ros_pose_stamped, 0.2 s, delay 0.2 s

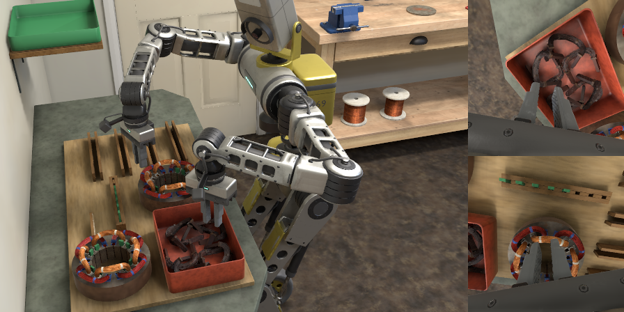R 446 69 163, 0 1 -100, 39 -92 -1, 16. L 309 380 172, 0 0 -100, 72 -69 0, 21. Base. Camera 509 1409 1028, -20 -81 -54, -97 25 -1
right_pose: {position: {x: 0.4460, y: 0.0690, z: 0.1633}, orientation: {x: -0.980, y: -0.199, z: -0.003, w: 0.003}}
right_gripper: {position: 0.0157}
left_pose: {position: {x: 0.3091, y: 0.3797, z: 0.1721}, orientation: {x: 0.919, y: 0.394, z: -0.002, w: 0.001}}
left_gripper: {position: 0.0207}
base: {forward: 0.0000, left: 0.0000, turn_left: 0.000}

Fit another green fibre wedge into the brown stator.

right_pose: {position: {x: 0.5181, y: 0.0441, z: 0.1288}, orientation: {x: -1.000, y: -0.016, z: -0.001, w: -0.001}}
right_gripper: {position: 0.0207}
left_pose: {position: {x: 0.3096, y: 0.3796, z: 0.1719}, orientation: {x: 0.919, y: 0.394, z: -0.002, w: 0.000}}
base: {forward: -0.0001, left: 0.0000, turn_left: 0.000}
